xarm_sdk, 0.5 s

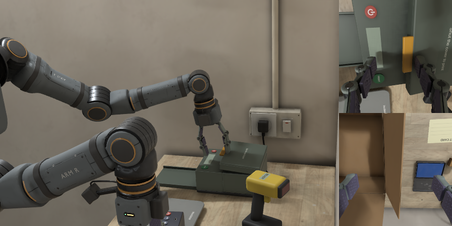R 642 -215 231, 0 0 -100, 0 100 0, 106. L 593 488 126, 18 3 -98, 98 0 18, 60. Camera 935 -815 736, -33 88 -33, 94 32 -8
right.set_servo_cartesian([641.8, -215.4, 230.5, -179.9, -0.1, 180.0])
right.set_gripper_position(850)
left.set_servo_cartesian([592.7, 488.0, 126.5, 169.6, -1.7, 90.4])
left.set_gripper_position(485)

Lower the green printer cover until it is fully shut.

right.set_servo_cartesian([641.0, -216.3, 230.7, -179.9, -0.1, 180.0])
left.set_servo_cartesian([590.0, 487.7, 109.7, 172.2, 0.1, 90.0])
